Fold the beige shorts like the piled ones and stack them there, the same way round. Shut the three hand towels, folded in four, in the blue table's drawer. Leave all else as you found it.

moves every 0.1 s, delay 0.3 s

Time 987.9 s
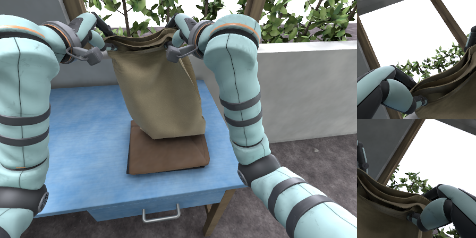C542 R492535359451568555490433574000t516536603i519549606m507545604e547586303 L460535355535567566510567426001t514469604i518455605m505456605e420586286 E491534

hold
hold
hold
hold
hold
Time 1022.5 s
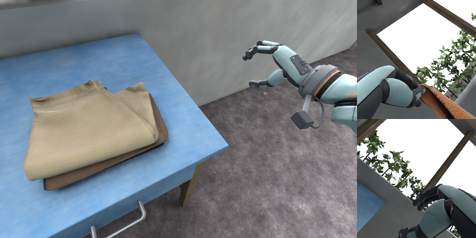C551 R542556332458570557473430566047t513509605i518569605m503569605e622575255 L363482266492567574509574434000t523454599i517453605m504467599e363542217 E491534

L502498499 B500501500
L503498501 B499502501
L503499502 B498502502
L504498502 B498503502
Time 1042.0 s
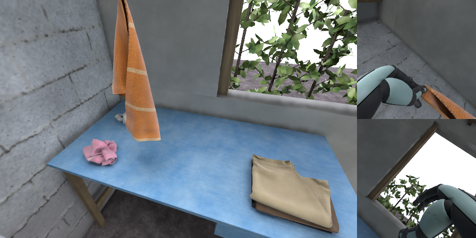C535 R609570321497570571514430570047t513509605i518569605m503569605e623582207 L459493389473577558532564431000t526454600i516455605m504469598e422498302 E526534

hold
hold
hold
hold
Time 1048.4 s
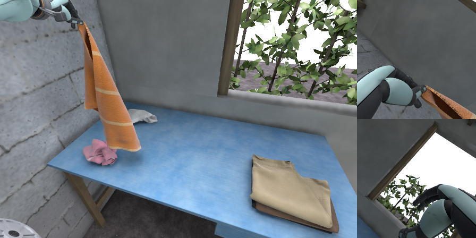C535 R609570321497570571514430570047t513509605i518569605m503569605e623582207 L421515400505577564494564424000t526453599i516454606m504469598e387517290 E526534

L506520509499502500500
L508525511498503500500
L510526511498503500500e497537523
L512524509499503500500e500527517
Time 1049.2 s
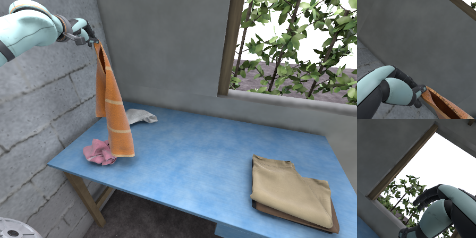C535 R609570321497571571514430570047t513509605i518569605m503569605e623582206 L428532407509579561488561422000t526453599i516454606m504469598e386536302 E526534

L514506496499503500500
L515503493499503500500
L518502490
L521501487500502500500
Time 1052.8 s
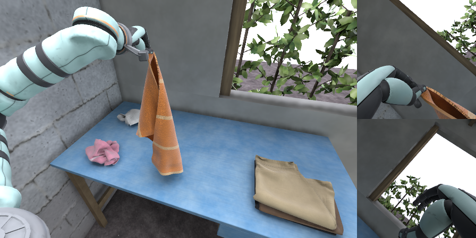C535 R609570321497570571514430570047t513509605i518569605m503569605e623582207 L476532381516579559480562424000t526452599i516454605m504469598e399544320 E526534

L513498496500501500500 B498511503
L513498497 B497511504
L514499497 B497511504
R499498498 L515498496500501500500 B497512504
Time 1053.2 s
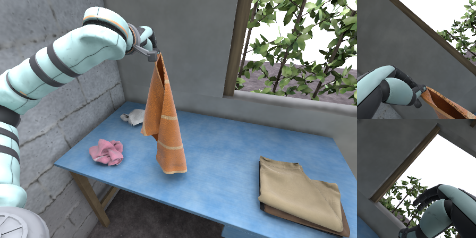C535 R609570321497570571514430570047t513509605i518569605m503569605e623582207 L482532380517579559479561424000t526452599i516454605m504469598e403545323 E526534

L517498496 B497513504
L518498496501501500500 B497514504
L518499496 B497515504
L518499496500501499500 B496515504
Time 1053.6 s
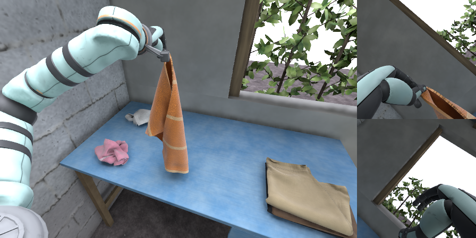C535 R608570321497570571514430570047t513509605i518569605m503569605e623582207 L489532379517579559478561424000t526452599i516454605m504469598e410546328 E526534

L518499495500502499500 B496515505
L519498494 B497515505
L520498494500501500500 B497516505
L521498495500501500500 B496516505
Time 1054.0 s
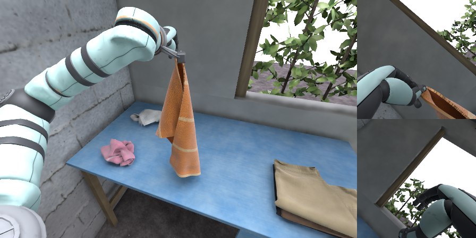C535 R608570321497570571514430570047t513509605i518569605m503569605e623582206 L498532378518579559477562425000t526452599i516454605m504469598e418547331 E526534

L520498496500501500500 B496516505
L520498495500502500500 B496517505
L520498494 B496517505
L519498494 B496516505
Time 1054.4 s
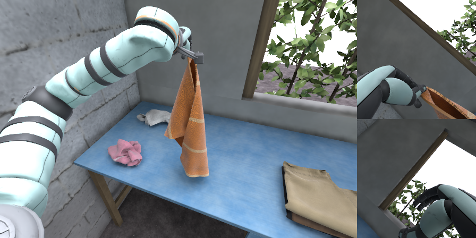C535 R608570321497570571514430570047t513509605i518569605m503569605e623582207 L507532376519579558476561425000t526452599i516454605m504469598e427547334 E526534

L520499494501501500500 B496516505
L521498494 B496516505
L520498494500501499500 B497516505
L519499494500502499500 B497516505
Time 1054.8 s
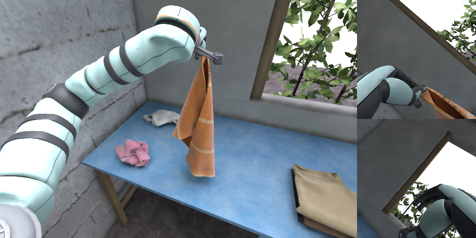C535 R608570321497570571514430570047t513509605i518569605m503569605e623582207 L516532374520579558474562425000t526452599i516454605m504469598e436547336 E526534

L519499495 B496515505
L518498495500501500500 B496515504
L517497494 B497514504
L516498494500501500500 B497514504
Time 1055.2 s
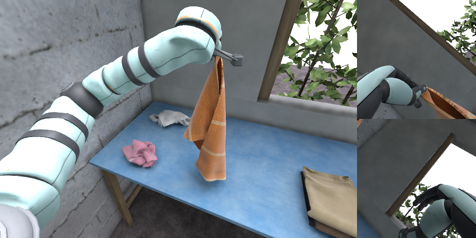C535 R608570321497570571514430570047t513509605i518569605m503569605e623582206 L526532372521579558474562426000t526452599i516454605m504469598e444547337 E526534

L517499495 B497513504
L515499495501501500500 B497512504
L514498495 B497512504
L513498495500501499500 B497512504
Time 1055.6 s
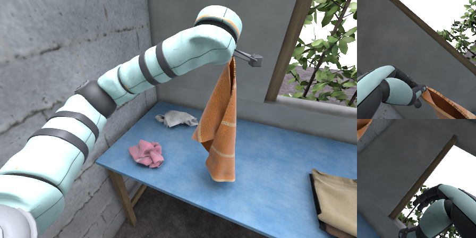C535 R608570321497570571514430570047t513509605i518569605m503569605e623582207 L534532370521579558473561426000t526452599i516454605m504469598e452546337 E526534

L511498495500501499500 B498511503
L510498496e508497499 B498509503
L510499497500501500500e507496499 B498508503
L510498496 B498508502
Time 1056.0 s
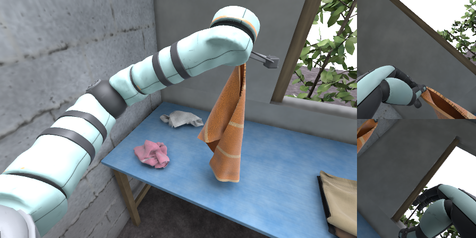C535 R608570321497570571514430570047t513509605i518569605m503569605e623582207 L540532368522579558472562427000t526452599i516454605m504469598e458546337 E526534

L508498496 B498507502
L506498496 B499506502
L505498497 B499505502
L504498498500501500500 B499504501
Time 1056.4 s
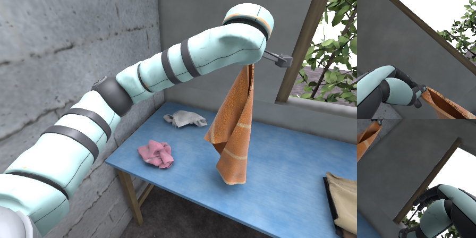C535 R608569321497570571514430570047t513509605i518569605m503569605e623581206 L544532367523579557471562427000t526452599i516454605m504469598e461543336 E526534

L502498498 B499503501
L501498498
B500501500
hold
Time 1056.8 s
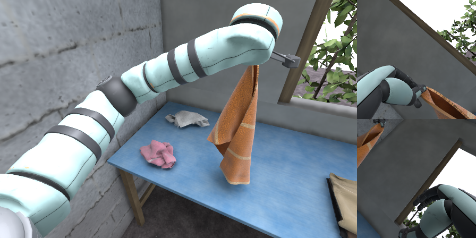C535 R608569321497570571514430570047t513509605i518569605m503569605e623581206 L547531366523579557471562427000t526452599i516454605m504469598e463543336 E526534

hold
hold
hold
R498499499 L498497499
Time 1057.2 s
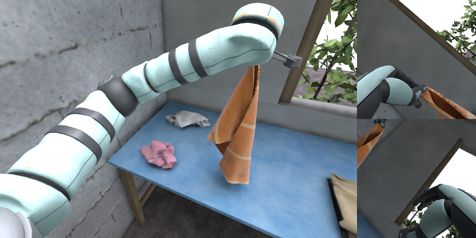C535 R608569321497570571514430570047t513509605i518569605m503569605e623581207 L547531366523579557471562427000t526452599i516454605m504469598e463543336 E526534

R498502499e500504501 Le502501500
R499506499e501507501 Le502504500
R499509500e502510502 L498498499e503506501
R499511500e502513502 Le504506501
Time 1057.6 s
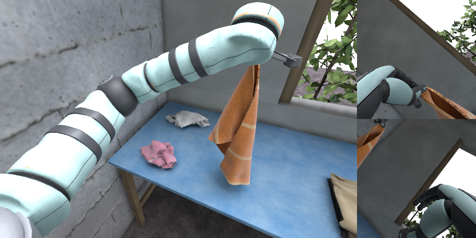C535 R608569321497570571514430570047t513509605i518569605m503569605e623582206 L547531366523579557471562427000t526452599i516454605m504469598e463543336 E526534

R498514500e501516502 Le505506501
R498516499e502517502 Le505508501
R499517499e502519502 Le506508501
R499517499e502520503 L498497498e507509501
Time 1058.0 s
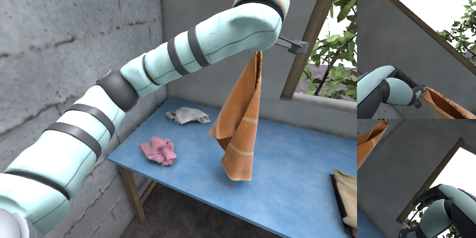C536 R607569319497570571514430570047t513509605i518569605m503569605e622581205 L546525364523579557471561427000t526452599i516454605m504469598e464539334 E526534

R498517499e502520502 Le507509501
R498518499e502520502 Le506509501
R499517500e503519502 Le506509501
R498516500e503518503 L498498499e506509501
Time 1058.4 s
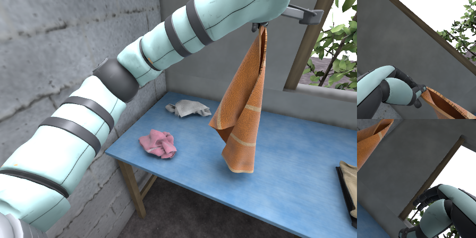C537 R606569316496570571514430570047t513509605i518569605m503569605e622580202 L545515361523579557471561427000t526452599i516454605m504469598e465534332 E526534

R498514499e503517503 Le506509501
R498511499e502514502 Le505507501
R498509499e501511502 L498499499e504506501
R498506498e501508501 Le503505501
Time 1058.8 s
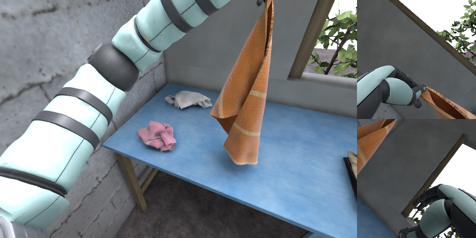C538 R604568314496570571514430570047t513509605i518569605m503569605e621578200 L543506358523579557471561427000t526452599i516454605m504469598e466528329 E526534

R498503498e501506501
hold
L498499499
hold
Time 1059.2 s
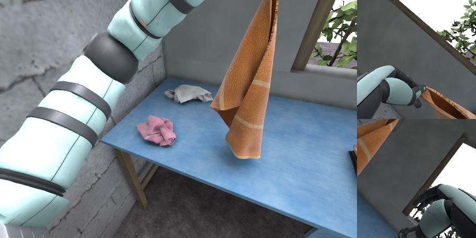C539 R603566311496570571514430570047t513509605i518569605m503569605e621578197 L542501356523579557471561427000t526452599i516454605m504469598e466525327 E526534

hold
hold
hold
E486494
E459483
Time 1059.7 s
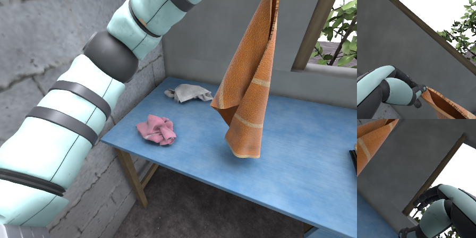C539 R603566311496570571514430570047t513509605i518569605m503569605e621578197 L542501356523579557471562427000t526452599i516454605m504469598e466525327 E526534

E429472
E412465
E416467
E442477
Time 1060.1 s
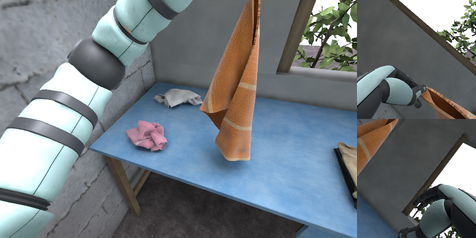C536 R590567325486570570504430571047t513509605i518569605m503569605e624579215 L523502360514579560481562423000t526452599i516454605m504469598e453526321 E518531

hold
hold
hold
hold
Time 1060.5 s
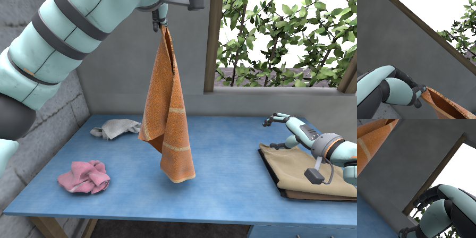C530 R558570346467570563483430570047t513509605i518569605m503569605e623582251 L484504361497579561504562421000t526452599i516454605m504469598e428529303 E501524

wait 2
R494502493503500500500t500499500i500501500m500501500 L499496497
R489507487507500501500t500498500i500502500m500502500 L499493496
R483511480512501502500 L499489495501500500500
R478515476515501503500t500498500i500502500m500502500 L499487494502500500500
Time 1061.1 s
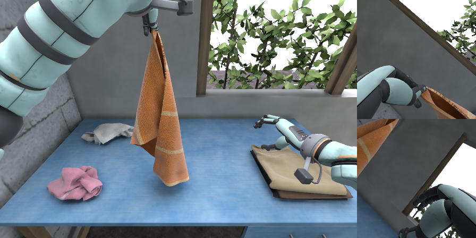C530 R557570347466570563482430569047t513509605i518569605m503569605e622584252 L482504361496579561505562421000t526452599i516454605m504469598e427529302 E500524

R477517476516501503500i500502500m500502500 L499487494
R476518479516501503500t500498500i500503500m500502500 L499487495501500500500
R475519482515501503500t500498500m500502500 L500488495502500500500
R474519484515500503500t500497500i500502500m500502500 L500489495
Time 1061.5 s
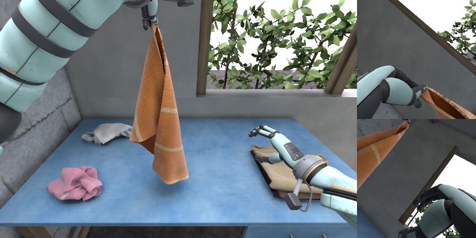C530 R549576339465556575486417555051t513508605i518571605m503571605e610606243 L483500360496578563505563422000t526452599i516454605m504469598e428526302 E500524

R473520487516500503500i500502500m500502500 L499489496501500500500
R473521490516501504500t500498500m500502500 L499489496502500500500
R472521491515501505500t500498500i500502500m500502500 L499489496
R471522492515500505500t500497500i500502500m500502500 L499490496501500500500
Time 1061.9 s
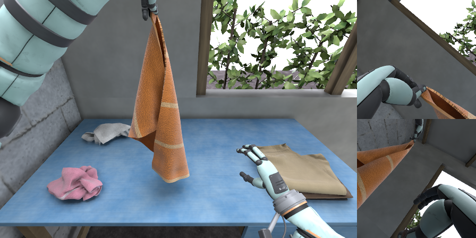C530 R538584332464535586490406534055t513505605i518573605m503573605e588625229 L483495358496577564505564423000t526452599i516454605m504469598e429523301 E500524

R471523493515500505500i500502500m500502500 L500491496501500500500
R470524494515500505500i500502500m500502500 L500491496502500500500
R469524495515499505500t500498500i500502500m500503500e462500501 L500491497
R470523496514499505500t500498500i500502500e478499510 L500492497501500500500
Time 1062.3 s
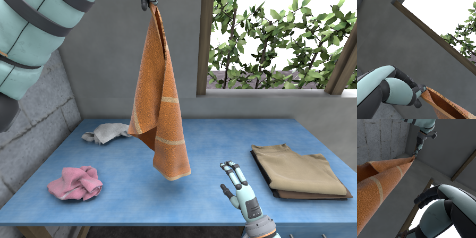C530 R526593329464511593497401511060t513503605i518576605m503576605e561632219 L483491357495576565505565424000t526452599i516454605m504469598e431521300 E500524

R478518497511500505500e491500514 L501494498
R486511499507500503500e499501513 L501495498
R493505499504500501500e502501509
R499500499e502500504
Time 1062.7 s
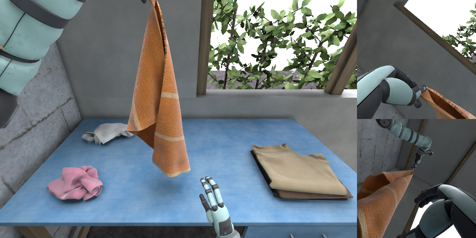C530 R513603327464488593504401489065t512501605i518578605m503578605e549632221 L483488357495575566505567426000t526452599i516455605m504469598e432520300 E500524

hold
hold
hold
hold
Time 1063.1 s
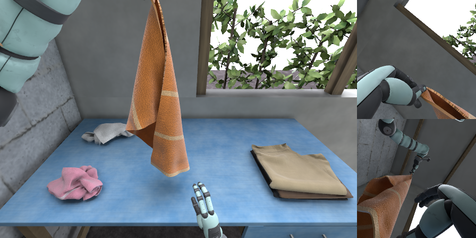C530 R510606327465482592506402483066t512500605i518578605m503579605e549632223 L483488357495574567505567426000t526452599i516455605m504469598e432519299 E500524

R500499500
hold
hold
hold
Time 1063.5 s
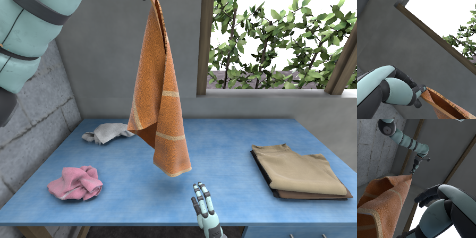C530 R510606327465482592506402484066t512500605i518578605m503579605e549632223 L483488357495574567505567426000t526452599i516455605m504469598e432519300 E500524

R500499499
hold
hold
hold
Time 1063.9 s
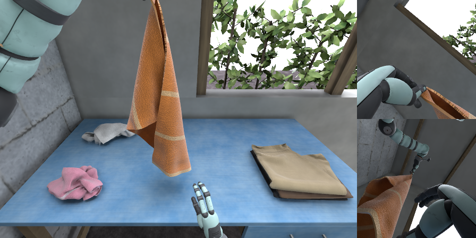C530 R510606327465482592506402484066t512500605i518578605m503579605e549632223 L483488357495574567505567426000t526452599i516455605m504469598e432519300 E500524

hold
hold
hold
hold
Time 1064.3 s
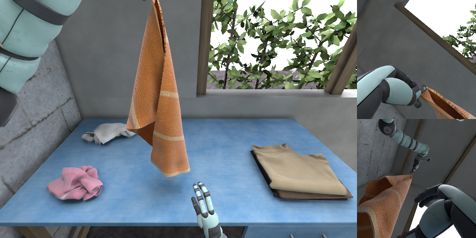C530 R510606327465482592506402484066t512500605i518578605m503579605e549632223 L483488357495574567505567426000t526452599i516455605m504469598e432519300 E500524

hold
hold
hold
hold
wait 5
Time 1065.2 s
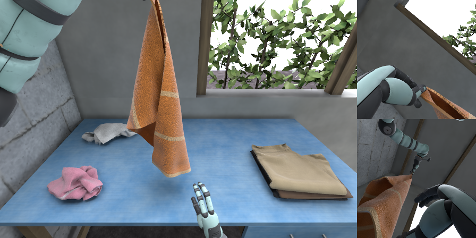C530 R510606327465482592506402484066t512500605i518578605m503579605e549632223 L483488357495574567505567426000t526452599i516455605m504469598e432519300 E500524

R498498498 L502498497501498500500
R496497498502501500500e500500503 L504497496501496500500
R494497497503502500500e500500505 L507496495502494501500
R493497496504502500500e498500504 L509496495502492501500
R492497496504503500500e497500504 L509496494502491501500
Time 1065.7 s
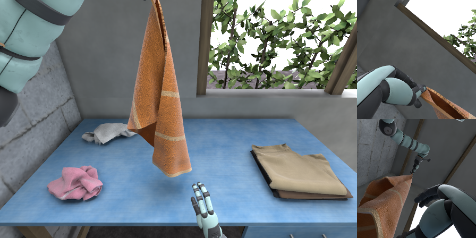C530 R509605327465481592506402482066t512500605i518578605m503579605e549632224 L484487356493574567508567426000t526452599i516455605m504469598e433519299 E500524

R492497496504503500500t500501500m500499500e497499505 L509496494502490501500
R492497496504502500500e497499505 L509496494502490501500
R491497496504502500500i500499500e497500506 L509496494502491500500
R491497496504503500500e497500506 L509496494502491501500
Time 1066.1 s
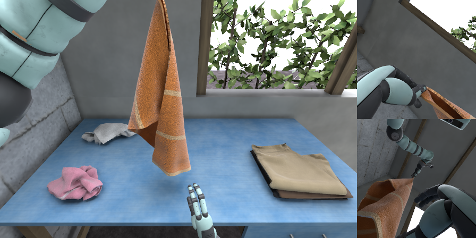C530 R506605326469476592505403476066t512500605i518578605m503579605e548632225 L487486354483572567516569430000t526452599i516455605m504469598e441516298 E500524

R491497497504503500500i500498500e497499506 L508497494502491501500t493476482
R492497496504502500500i500499500e497499506 L509496494502491501500
R492497496504502499500e498499506 L509497494502491501500
R491496496504503499500t500501500m500499500e498499507 L508496494503491501500
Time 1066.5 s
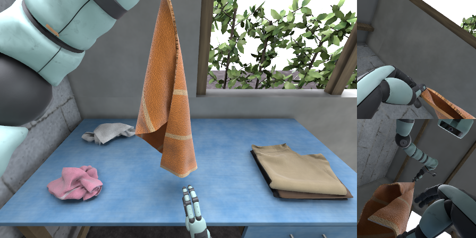C530 R502604325473470592504405470064t512501605i518577605m503578605e546631227 L491485352473570566526571435000t527450598i516457605m504469598e449515297 E500524

R491497496504503500500e498500507 L507496495502491501500
R494498497503502500500e500500507 L506497495502493500500
R496498498502501500500e502500506 L504498496501496500500
hold
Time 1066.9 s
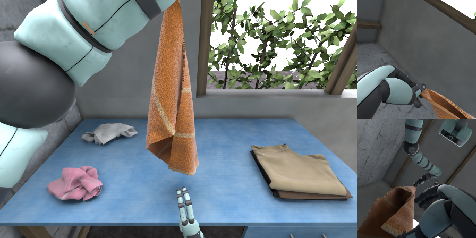C530 R498603323477465591502407464063t513501605i518577605m503577605e545631230 L494484351463568564533574441000t527450598i516458604m504469598e458513294 E500524

L500498498501500500500
L499498498501500500500
hold
hold
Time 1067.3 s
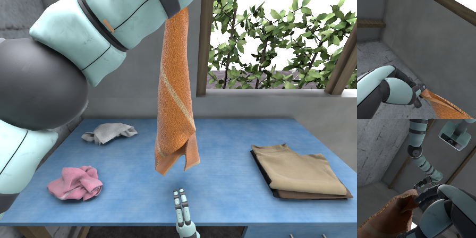C530 R498603323477463590502407463062t513502605i518577605m503577605e545631231 L496484350461567563536574443000t527450598i516458604m504469598e461513293 E500524

hold
hold
hold
hold
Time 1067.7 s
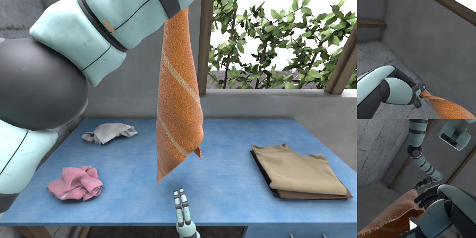C530 R498603323477463590502407463062t513502605i518577605m503577605e546631231 L496484350461567563536574443000t527450598i516458604m504469598e461513293 E500524

hold
hold
hold
hold
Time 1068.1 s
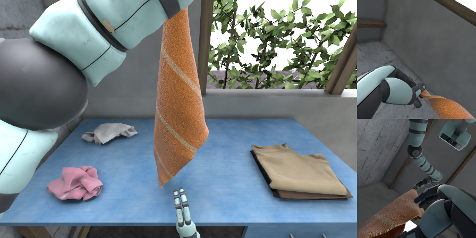C530 R498603323477463590502407463062t513502605i518577605m503577605e546631231 L496484350461567563536574443000t527450598i516458604m504469598e461513293 E500524

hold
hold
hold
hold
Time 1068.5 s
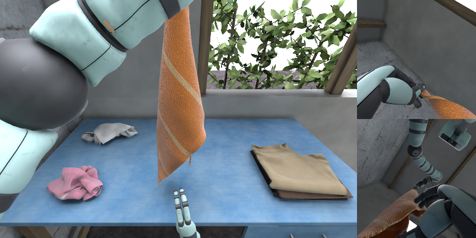C530 R498603323477463590502407463062t513502605i518577605m503577605e546631231 L496484350461567563536574443000t527450598i516458604m504469598e461513293 E500524

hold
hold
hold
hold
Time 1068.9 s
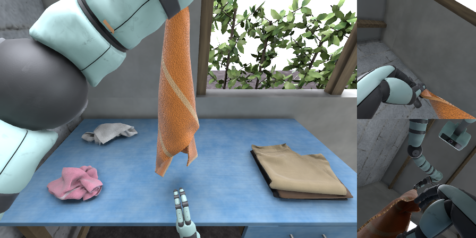C530 R498603323477463590502407463062t513502605i518577605m503577605e546631231 L496484350461567563536574443000t527450598i516458604m504469598e461513293 E500524

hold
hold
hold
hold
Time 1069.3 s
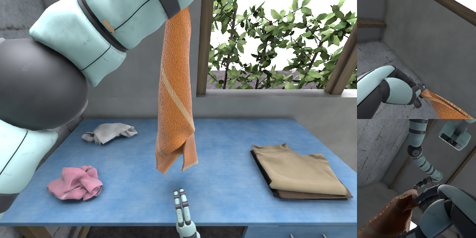C530 R498603323477463590502407463062t513502605i518577605m503577605e546631231 L496484350461567563536574443000t527450598i516458604m504469598e461513293 E500524

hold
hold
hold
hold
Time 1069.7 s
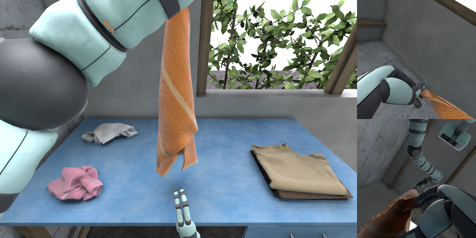C530 R498603323477463590502407463062t513502605i518577605m503577605e546631231 L496484350461567563536574443000t527450598i516458604m504469598e461513293 E500524

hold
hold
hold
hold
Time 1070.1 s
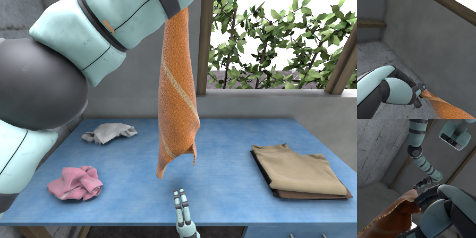C530 R498603323477463590502407463062t513502605i518577605m503577605e546631231 L496484350461567563536574443000t527450598i516458604m504469598e461513293 E500524

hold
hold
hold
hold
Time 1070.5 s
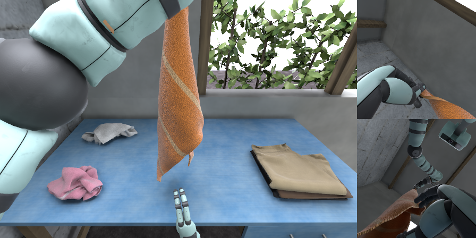C530 R498603323477463590502407463062t513502605i518577605m503577605e546631231 L496484350461567563536574443000t527450598i516458604m504469598e461513293 E500524

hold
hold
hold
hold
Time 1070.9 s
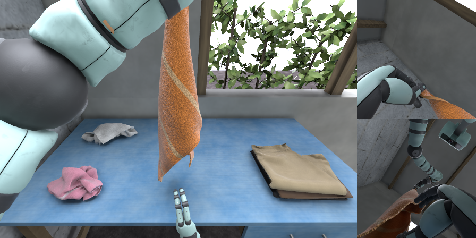C530 R498603323477463590502407463062t513502605i518577605m503577605e546631231 L496484350461567563536574443000t527450598i516458604m504469598e461513293 E500524

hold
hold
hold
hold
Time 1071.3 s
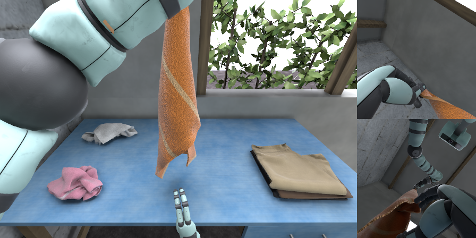C530 R498603323477463590502407463062t513502605i518577605m503577605e546631231 L496484350461567563536574443000t527450598i516458604m504469598e461513293 E500524

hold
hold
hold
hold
